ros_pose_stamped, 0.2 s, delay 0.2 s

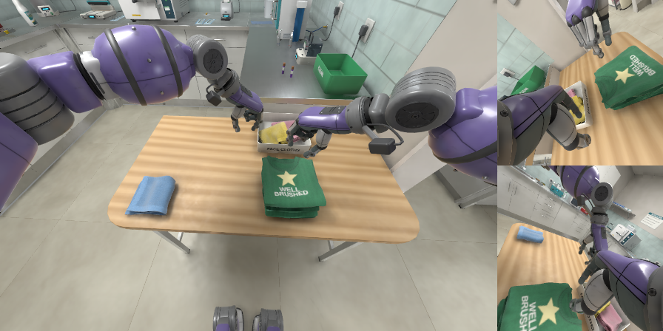R 456 -129 1008, 11 13 -98, 63 76 18, 20, tips 15 23 125, 15 71 125, 6 43 74, -10 40 66. L 573 7 978, 11 14 -98, -26 96 11, 21, tips 15 -22 124, 15 -72 126, 6 -44 74, -10 -40 66. Base. Head 0 52. Camera 161 0 1310, 62 0 -78, 0 -100 0
right_pose: {position: {x: 0.4563, y: -0.1294, z: 1.0078}, orientation: {x: 0.340, y: 0.936, z: 0.083, w: 0.030}}
right_gripper: {position: 0.0199}
right_thumb: {thumb_x: 0.0150, thumb_y: 0.0225, thumb_z: 0.1245}
right_index: {index_x: 0.0149, index_y: 0.0714, index_z: 0.1251}
right_middle: {middle_x: 0.0062, middle_y: 0.0433, middle_z: 0.0742}
right_ring: {ring_x: -0.0103, ring_y: 0.0404, ring_z: 0.0660}
left_pose: {position: {x: 0.5728, y: 0.0071, z: 0.9783}, orientation: {x: -0.126, y: 0.988, z: 0.061, w: 0.063}}
left_gripper: {position: 0.0215}
left_thumb: {thumb_x: 0.0149, thumb_y: -0.0216, thumb_z: 0.1244}
left_index: {index_x: 0.0152, index_y: -0.0725, index_z: 0.1257}
left_middle: {middle_x: 0.0060, middle_y: -0.0437, middle_z: 0.0743}
left_ring: {ring_x: -0.0099, ring_y: -0.0401, ring_z: 0.0659}
base: {forward: 0.0000, left: 0.0000, turn_left: 0.000}
head: {pan: -0.002, tilt: 0.902}

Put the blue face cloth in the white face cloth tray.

right_pose: {position: {x: 0.4562, y: -0.1292, z: 1.0079}, orientation: {x: 0.340, y: 0.936, z: 0.083, w: 0.030}}
right_thumb: {thumb_x: 0.0151, thumb_y: 0.0227, thumb_z: 0.1243}
right_index: {index_x: 0.0147, index_y: 0.0716, index_z: 0.1251}
right_middle: {middle_x: 0.0061, middle_y: 0.0433, middle_z: 0.0743}
right_ring: {ring_x: -0.0103, ring_y: 0.0397, ring_z: 0.0663}
left_pose: {position: {x: 0.5727, y: 0.0073, z: 0.9784}, orientation: {x: -0.126, y: 0.988, z: 0.061, w: 0.063}}
left_gripper: {position: 0.0216}
left_thumb: {thumb_x: 0.0150, thumb_y: -0.0219, thumb_z: 0.1243}
left_index: {index_x: 0.0151, index_y: -0.0726, index_z: 0.1257}
left_middle: {middle_x: 0.0058, middle_y: -0.0430, middle_z: 0.0738}
left_ring: {ring_x: -0.0099, ring_y: -0.0401, ring_z: 0.0654}
base: {forward: -0.0307, left: 0.0666, turn_left: 0.000}
